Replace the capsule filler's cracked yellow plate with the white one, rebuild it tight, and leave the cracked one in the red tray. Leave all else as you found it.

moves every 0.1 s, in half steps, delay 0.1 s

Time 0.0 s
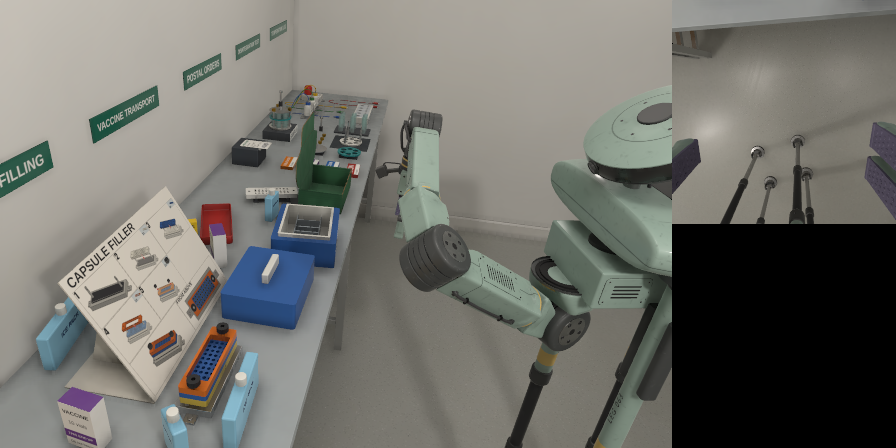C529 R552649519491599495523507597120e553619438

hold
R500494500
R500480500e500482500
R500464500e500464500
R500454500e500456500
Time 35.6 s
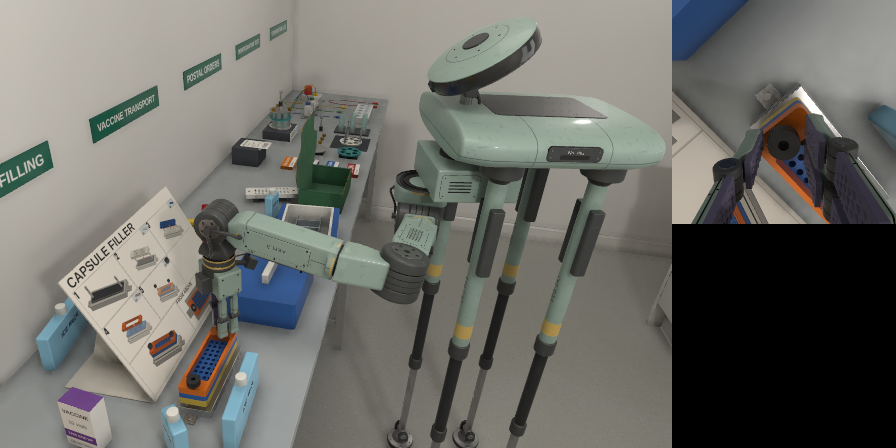C529 R454683466500600500558500418031e542637452

R500500500500390500500
R500500500500382500500
R500500500500382500500
R500500500500382500500
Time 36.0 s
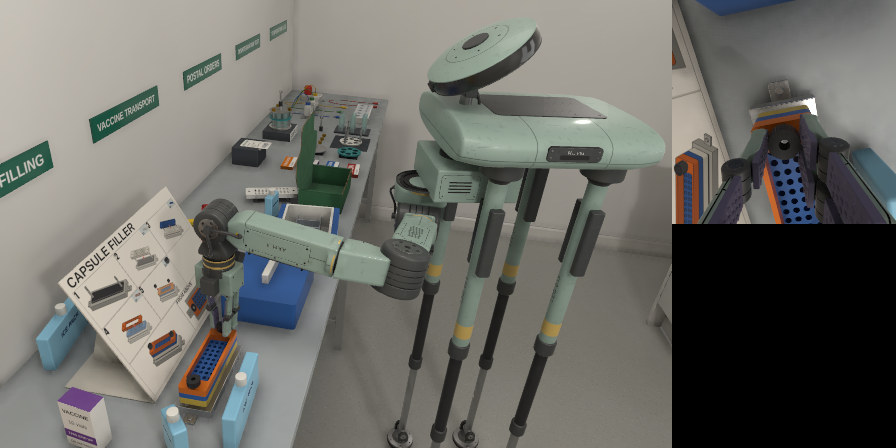C529 R454683466500600500599500486024e542633453

R500500500500384500500
R500500500500380500500
R500500500500382500500
R500500500500382500500
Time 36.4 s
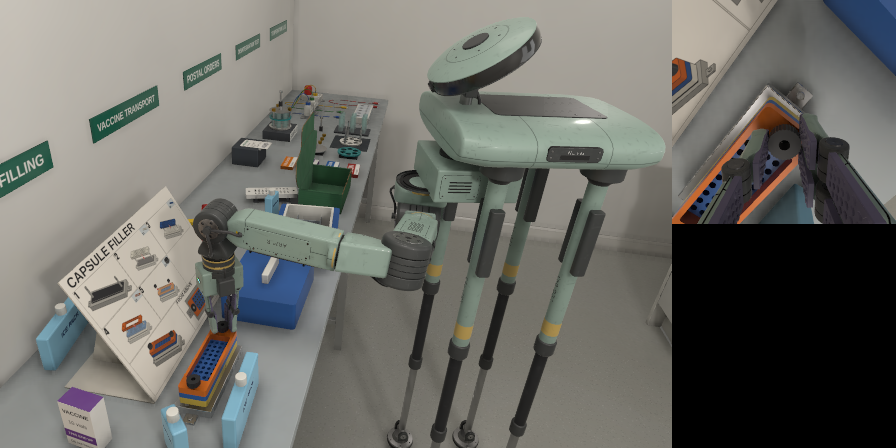C529 R454683466500600500573500568023e543629454

R500500500500384500500
R500500500500380500500e504468510
R500500500500380500500
R500500500500380500500e500494502
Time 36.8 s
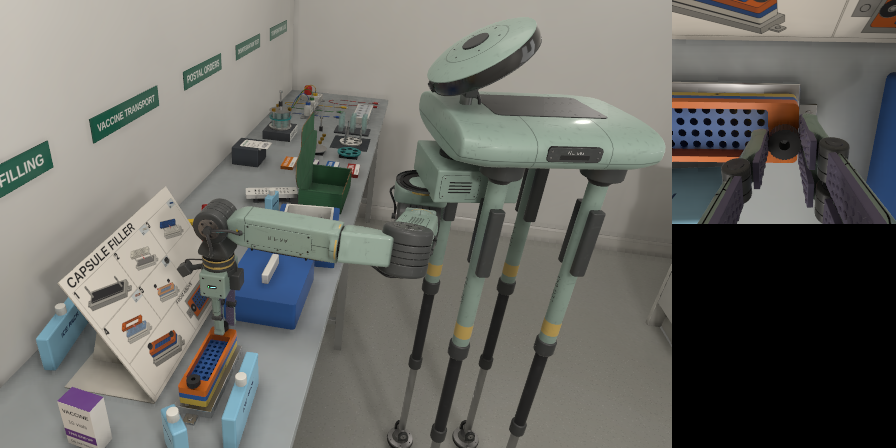C529 R454683466500600500493500600023e543623456

R500500500500382500500
R500500500500380500500e500498500
R500500500498382500500e500506498
R500500500500382500500
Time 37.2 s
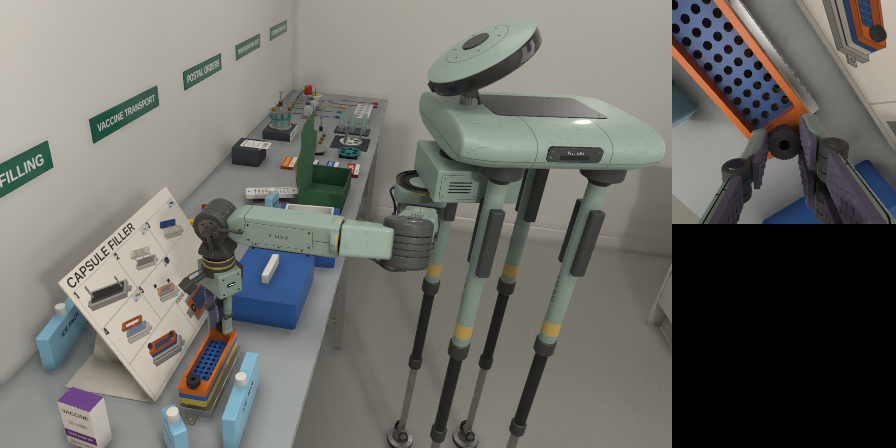C529 R454683466500600500418500557023e544623455

R500500500500380500500e498496502
R500500500498382500500e500506498
R500498500500382500500
R500496500500380500500
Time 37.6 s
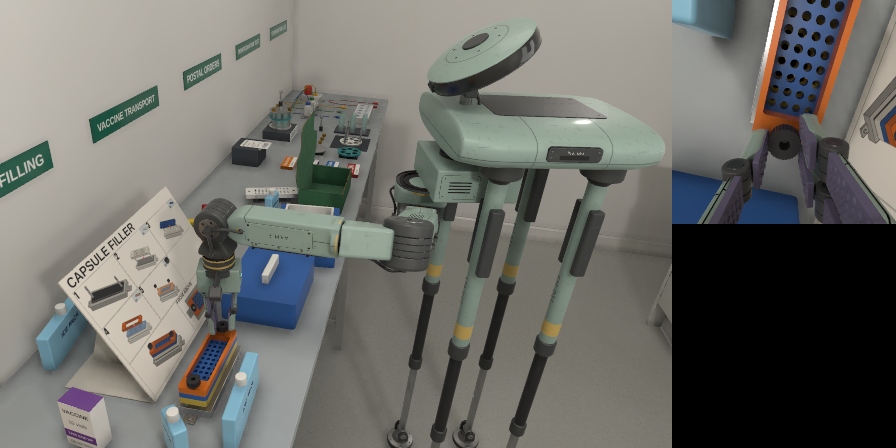C529 R454683466500600500404500472023e544622456

R500494500500380500500
R500492500500390500500
R500496500500432500500
R498498500500476500500
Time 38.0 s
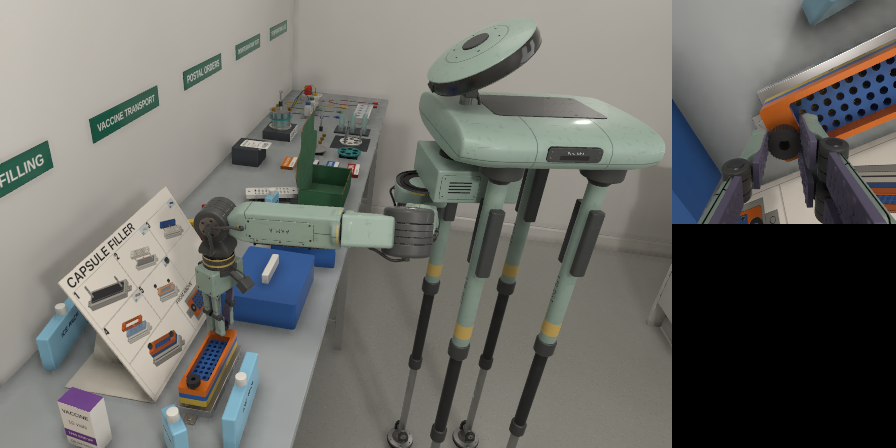C529 R454682466500600500456500410023e544616458

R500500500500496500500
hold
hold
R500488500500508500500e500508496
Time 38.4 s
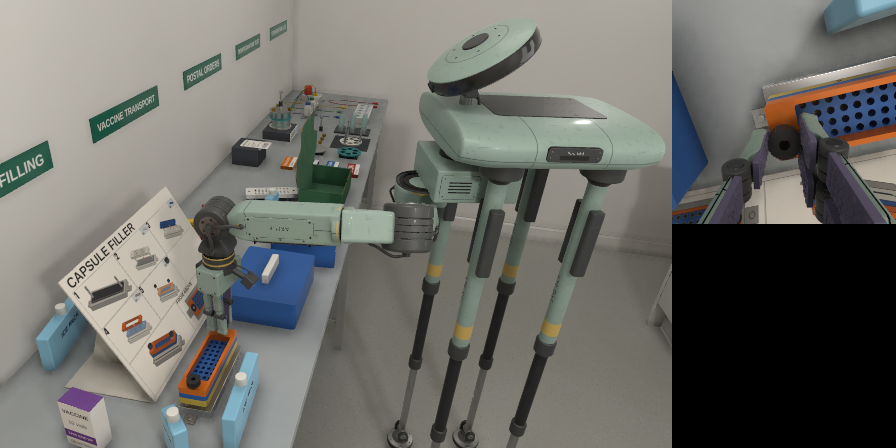C529 R454682466500600500460500408023e544616458

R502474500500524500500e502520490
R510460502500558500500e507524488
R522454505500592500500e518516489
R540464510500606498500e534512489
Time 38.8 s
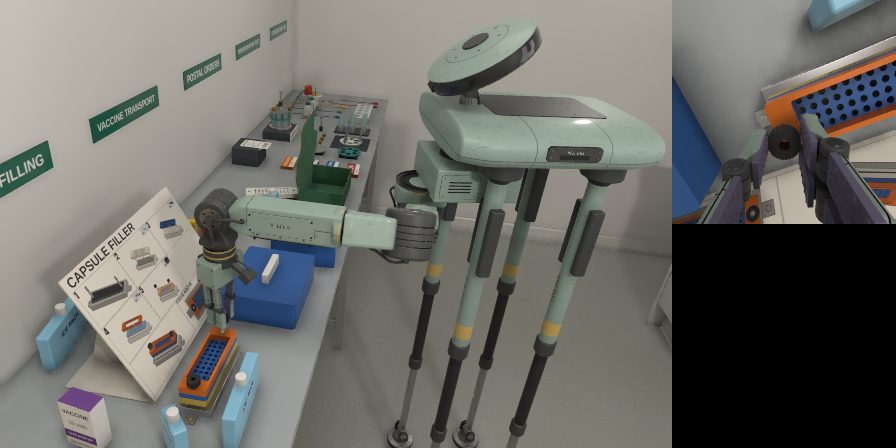C529 R455675466500600500433500426024e546620456

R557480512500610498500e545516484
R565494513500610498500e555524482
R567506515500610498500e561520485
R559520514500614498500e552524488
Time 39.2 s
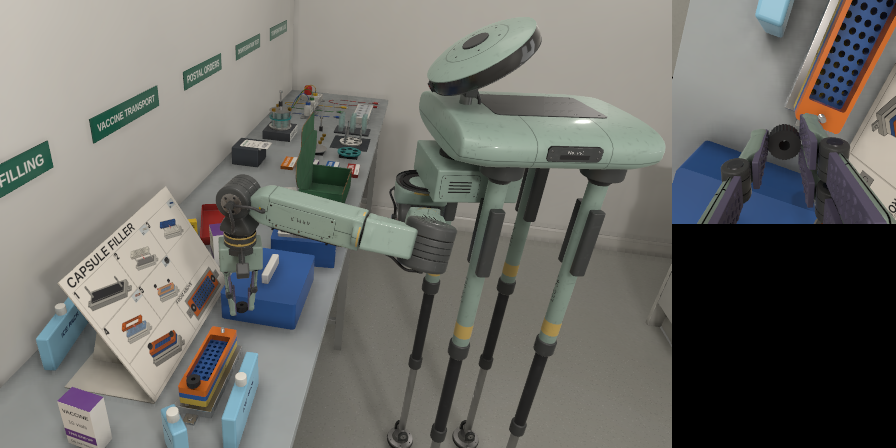C529 R468671469500600499400500500024e558624453

R546534510502614498500
R528552507502612498500
R514564503500610498500
R506574502500612500500
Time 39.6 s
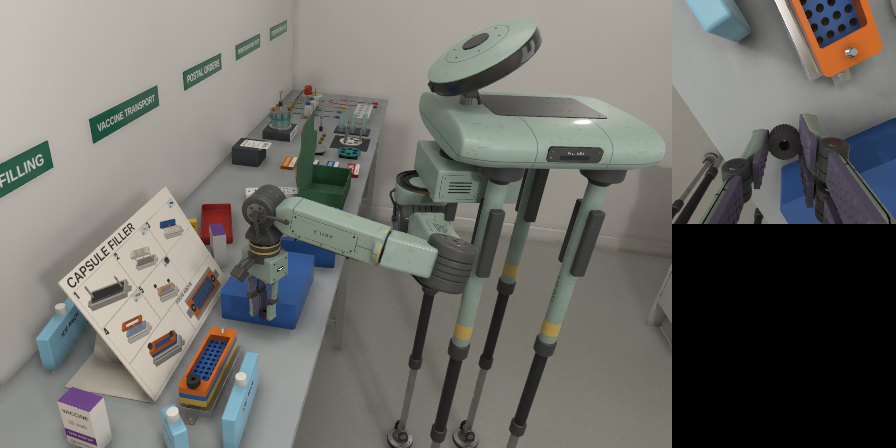C529 R477680471500600500435500576023e563634450

R502576500500608500500
R500570500500596500500
R500556500500576500500
R500538500500542500500
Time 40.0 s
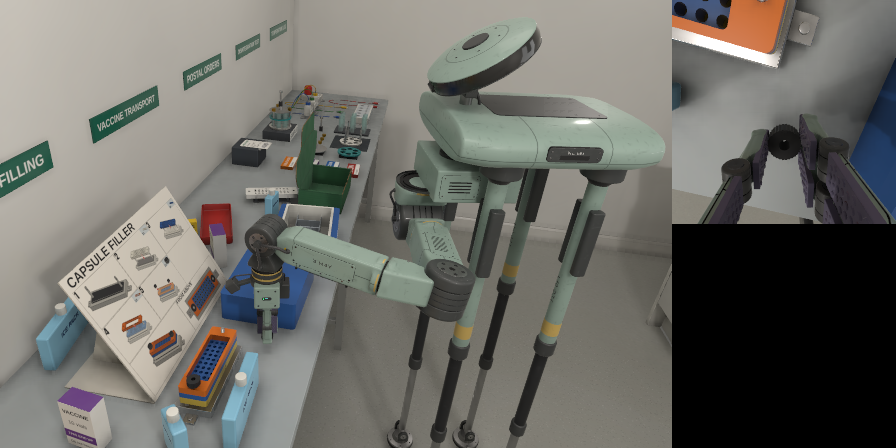C529 R477696471500600500505500600023e564646448

R500526500
R500514500
R500504500500500500516
hold
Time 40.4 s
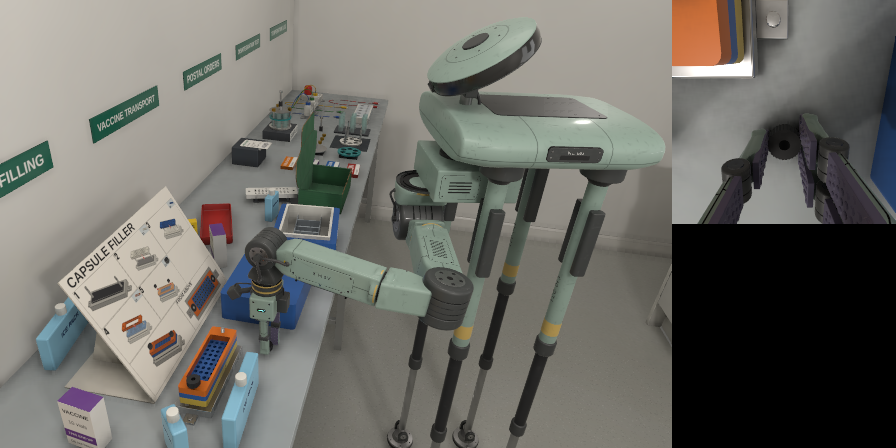C529 R477700471500600500517500599023e564647448

hold
hold
hold
hold
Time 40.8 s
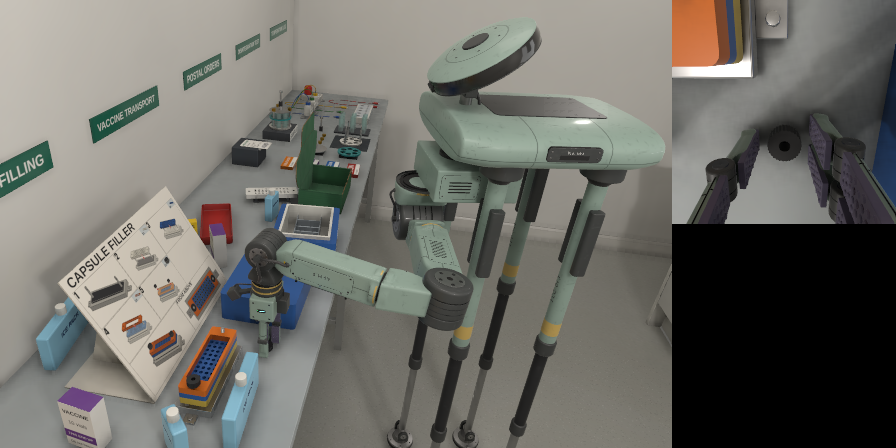C529 R477701471500600500517500599040e564648448

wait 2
R500466500500504500500
R500432498500514500500
R496412492500550500500e494446506
R487406483500588500500e488442509
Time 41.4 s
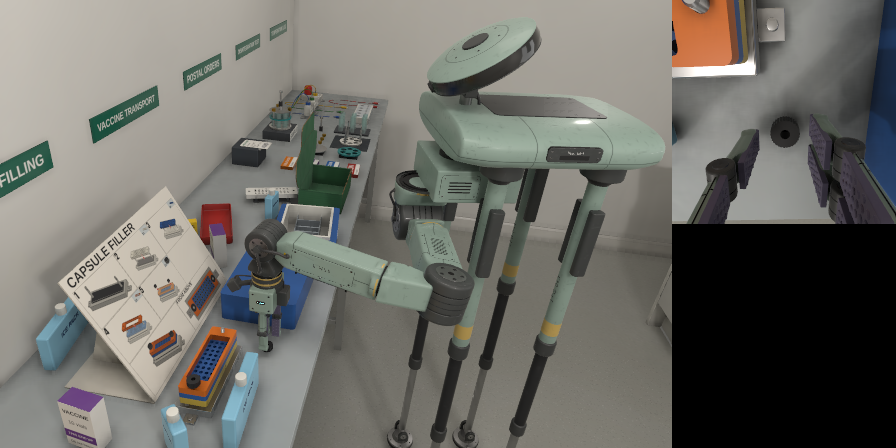C529 R477691471500600500527500596040e563640449

R477416469500604500500e476462507
R468434455500606500500e470464509
R459454442500604498500e466468509
R451468430500602500500e454490506
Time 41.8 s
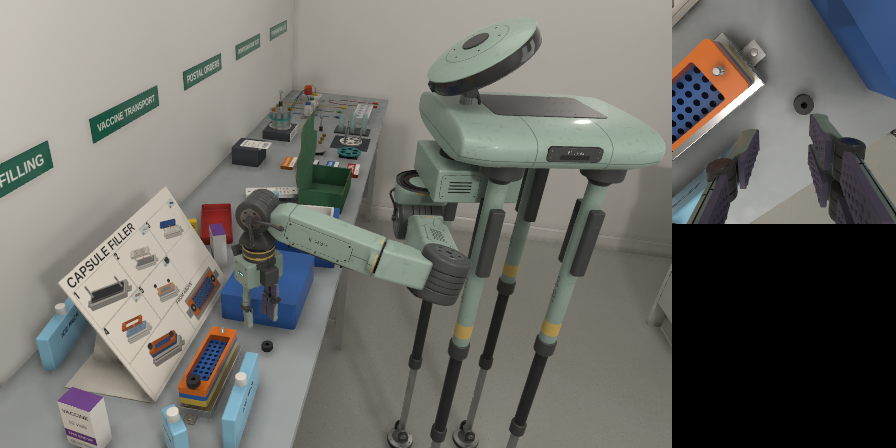C529 R471674463500600500586500550040e557632450

R442484418500602500500e444504506
R438498411498600500500e436512509
R436502407498598500500
R436504407498598502500
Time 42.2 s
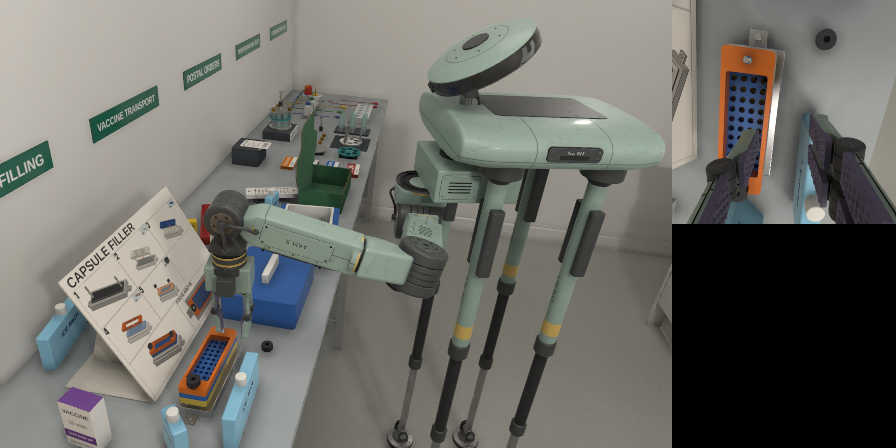C529 R459670445501600501597500476040e543633453

R444514418498594502500e433496521
R457534438498592500500e449494520
R472546459496578502500e468510507
R487546479496546502500
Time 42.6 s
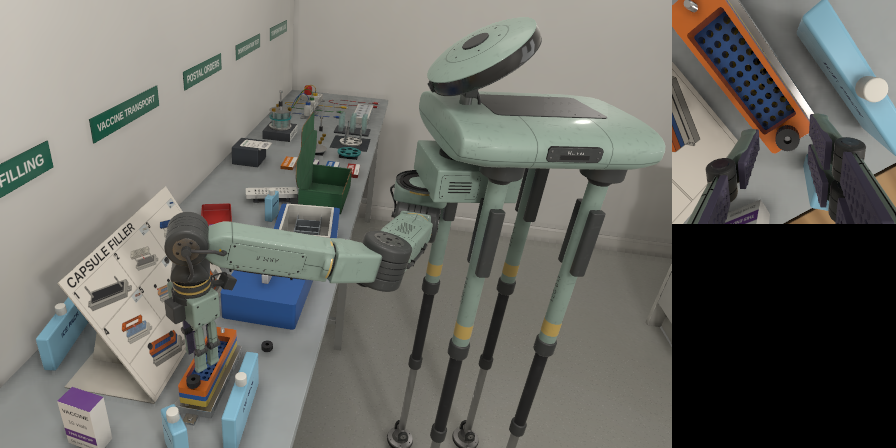C529 R448675429501600501559500419040e531634456

R498540492498516500500
R500534500
R500528500498500500475
R500514500
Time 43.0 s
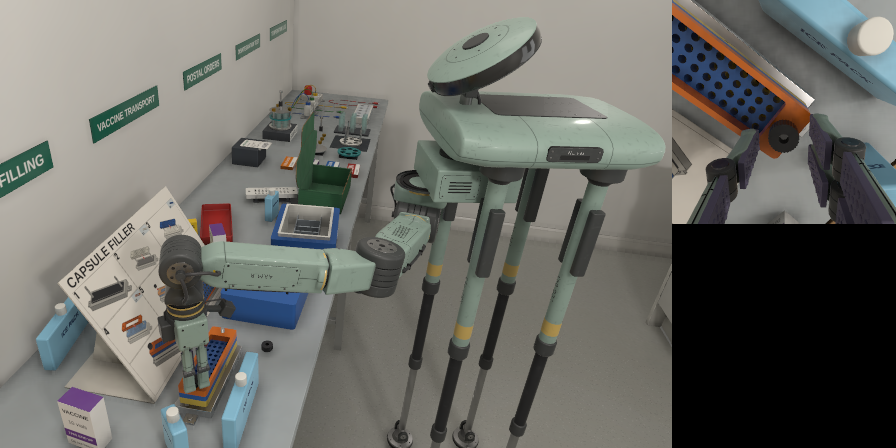C529 R447683427501600500548500412040e531638455

R500504500
hold
hold
hold
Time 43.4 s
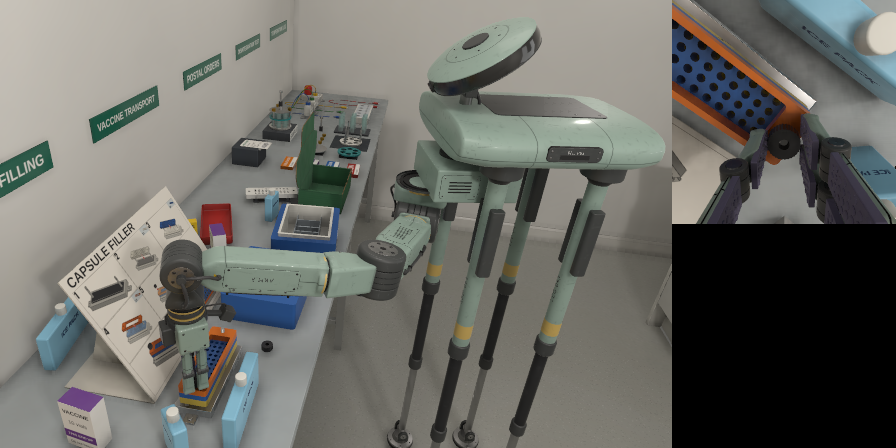C529 R447684428500600500547499412024e532638455

hold
hold
hold
hold
R500500498500450500500
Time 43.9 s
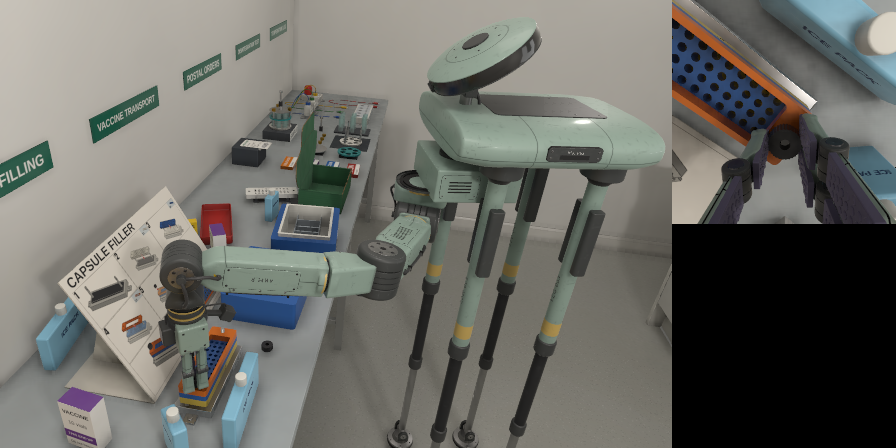C529 R447684428500600500547500412023e532638455

R500500498500402500500
R500500498500386502500
R500500498500382502500
R500500500500380500500
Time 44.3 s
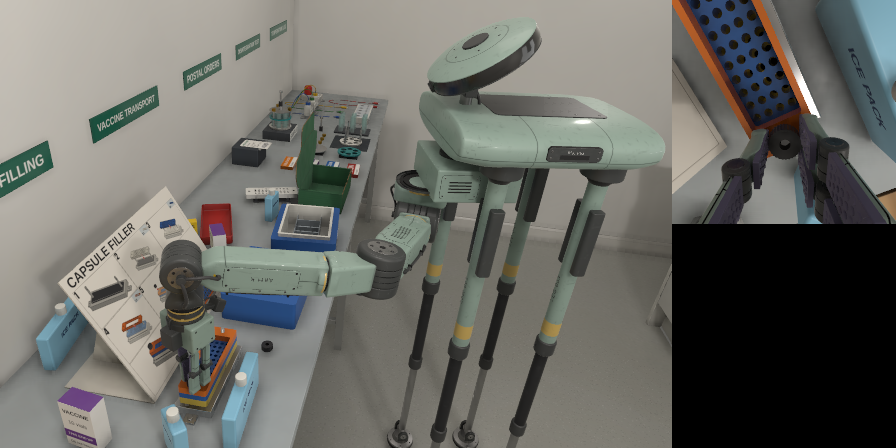C529 R447684428500600500593500463023e532637455

R500500500500384500500
R500500500500384500500
R500500500500384500500
R500500500500382500500
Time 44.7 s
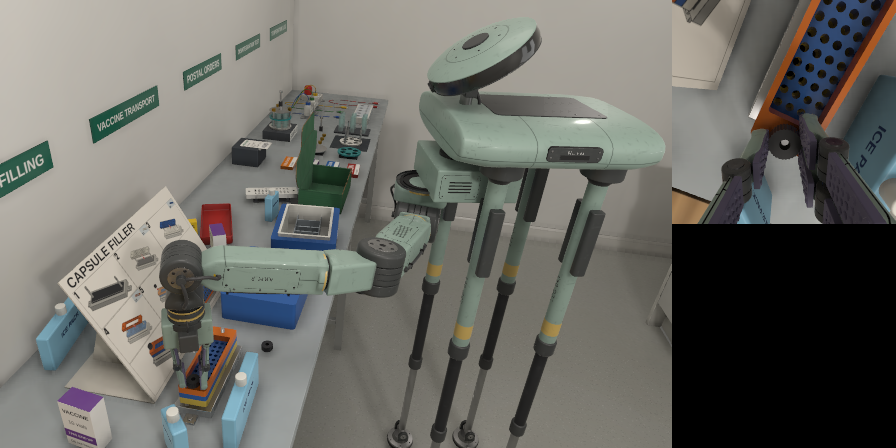C529 R447684427500600500588500548023e532636456

R500500500500380500500
R500500500500382500500
R500500500500382500500
R500500500500384500500
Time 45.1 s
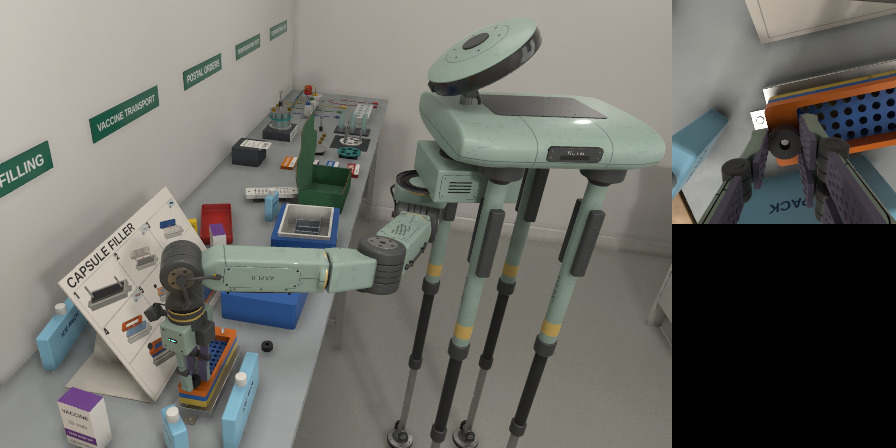C529 R447684427500600500518500598023e532635456

R500500500498382500500
R500500500498382500500
R498500500500384500500
R498500500500380500500
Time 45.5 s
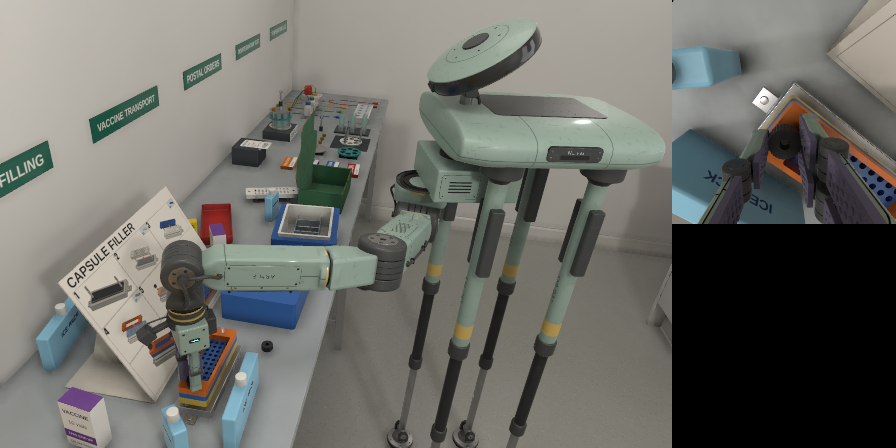C529 R447684427500600500435500576023e532633456

R498500500498380500500
R498500500498384500500
R498500500500386500500
R498500500500382500500
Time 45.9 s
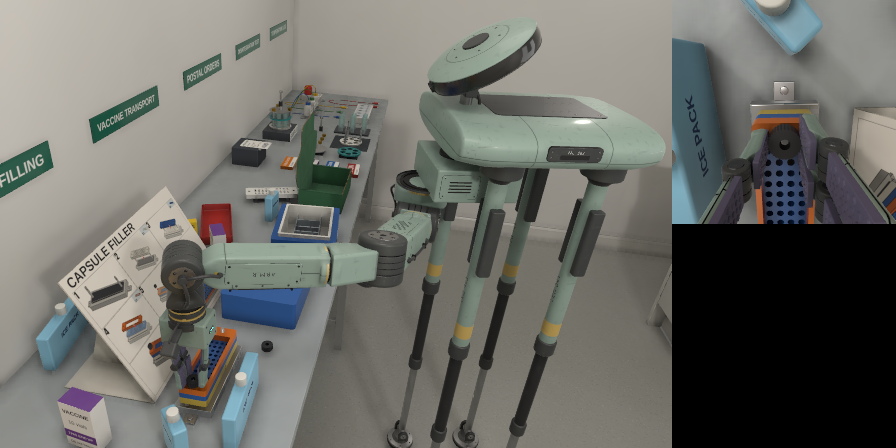C529 R447684427500600500400500497023e533631456

R498500500500382500500
R498500500500382500500e498496502
R498500498500384500500
R498500498500384500500
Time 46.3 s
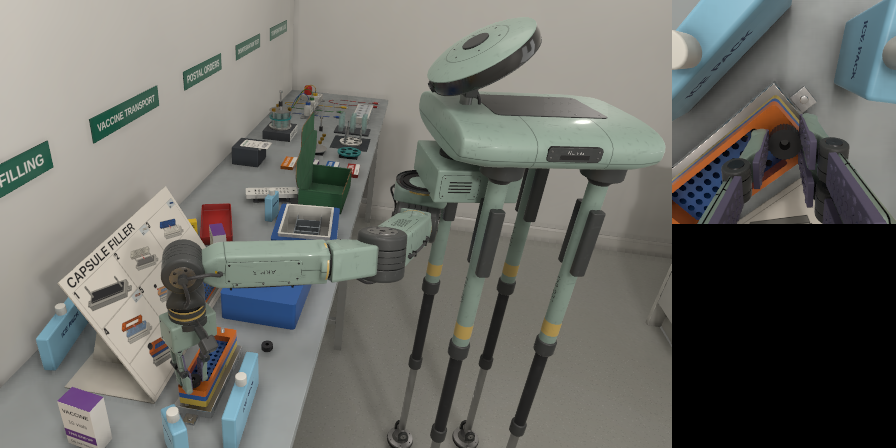C529 R447684428500600500440500420023e532630457

R498500498500392500500
R500500498500434500500
R500500498500476500500
hold
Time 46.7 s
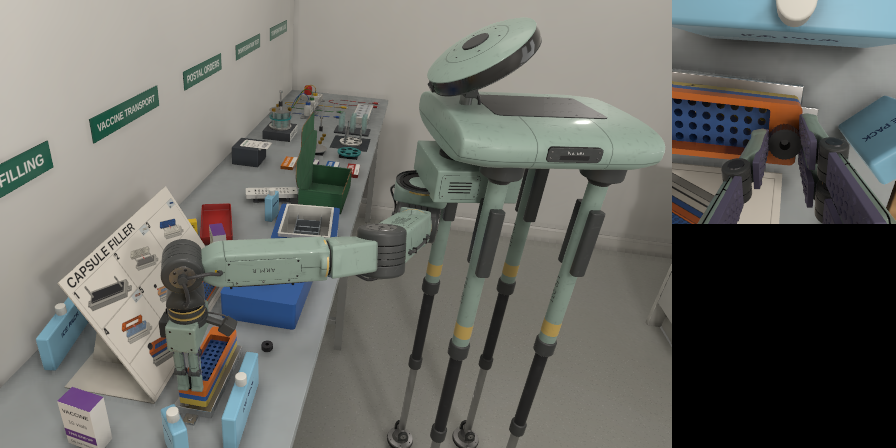C529 R447684428500600500498500400023e532628457

hold
R500500498500550500510
R500500498500598500509
R500500498500618500500
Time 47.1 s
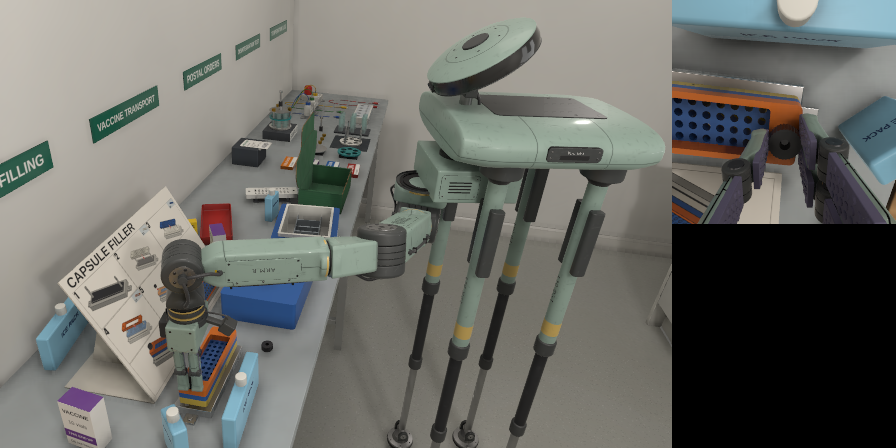C529 R447684427500600500475500403026e532629457

R500502500500620500500
R500500500500620500500
R500500502500616500500
R500500500500616500500
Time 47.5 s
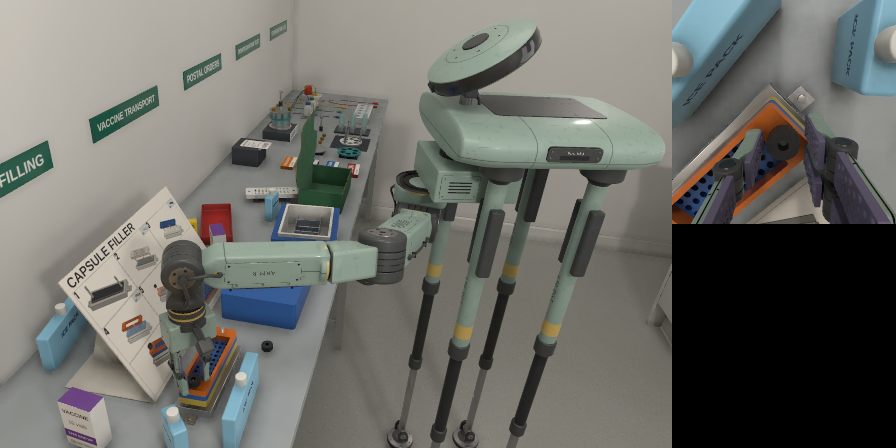C529 R447684427500600500409500459033e532631457

R500500500500618500500
R500500500500618500500
R500500500498620500500
R500500500498616500500
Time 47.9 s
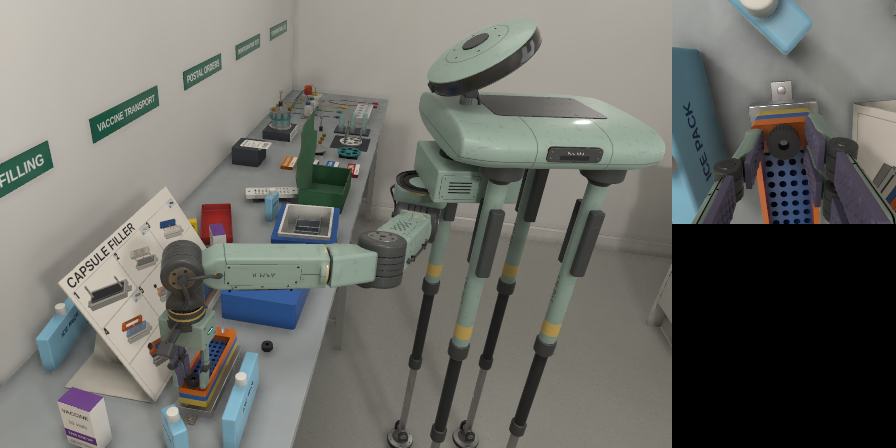C529 R447684427500600500411500546033e532633456

R500500500500618500500
R500500500500618500500
R500500500500616500500
R500500500500614500500
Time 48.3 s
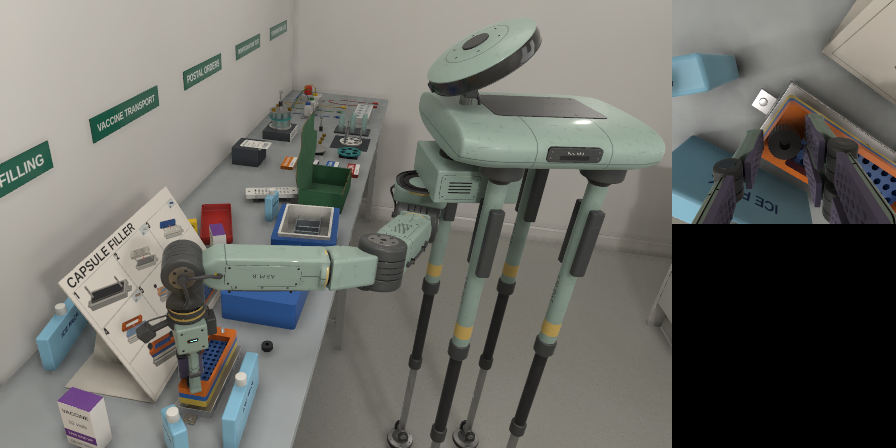C529 R447684427500600500480500598033e532634456

R500500500500616500500
R500500500500618500500
R500500500500616500500
R498500500500616500500
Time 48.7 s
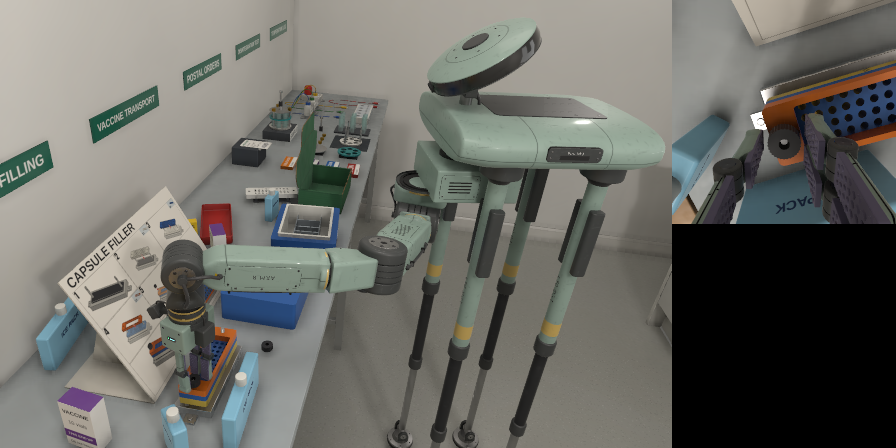C529 R447684427500600500563500578033e532636456

R498502500500618500500
R500502500498618500500
R500500500498620500500
R500498500500618500500
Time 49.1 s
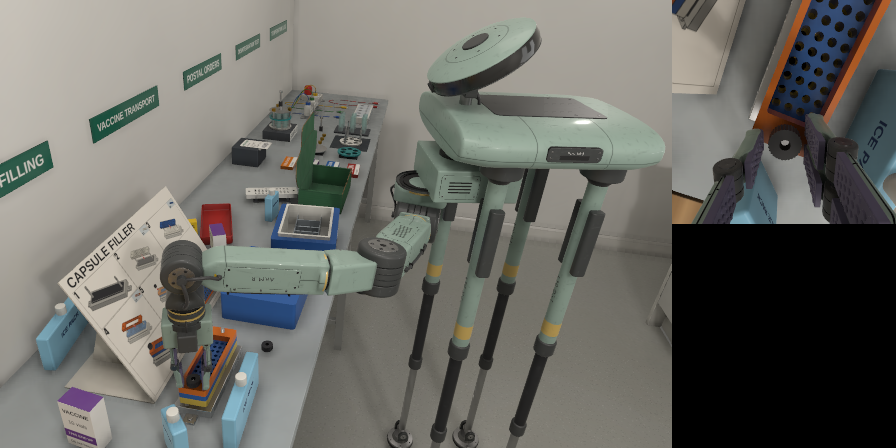C529 R447684427500600500600500499033e532637455

R500500500500600498482
R500500500500518498500
R500500500500430500500
R500500500500392500500
